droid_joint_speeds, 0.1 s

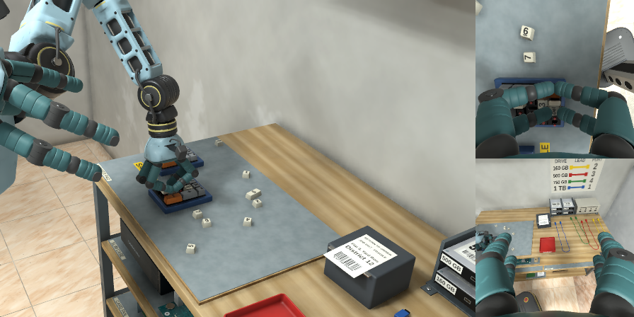R joints 77 36 -29 122 84 -84 112, 430 -33 464, 48 74 -48, 84 -55 -1, 112, tips 19 -66 131, 19 66 131, -19 66 131, -19 -66 131. L joints 34 138 -86 139 -76 27 -128, 194 444 52, 19 -10 -98, -48 -88 0, 0, tips 19 6 108, 19 -7 108, -19 -11 108, -19 11 109. Torso joints 714. Base. Camera 805 -400 705, -41 78 -48, 87 49 5

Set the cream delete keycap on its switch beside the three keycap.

[0.00, 0.00, 0.00, 0.00, 0.00, 0.00, 0.00, 0.00, 0.000, 0.000, 0.000, 0.000, 0.000, 0.000, 0.000, 0.000, 0.000, 0.000, 0.000, 0.000, -0.07, -0.10, -0.02, -0.04, -0.10, -0.09, 0.09, 1.00, 0.000, 0.000, 0.000, 0.000, 0.000, 0.000, 0.000, 0.000, 0.000, 0.000, 0.000, 0.000, 0.000, 0.000, 0.000, 0.00]
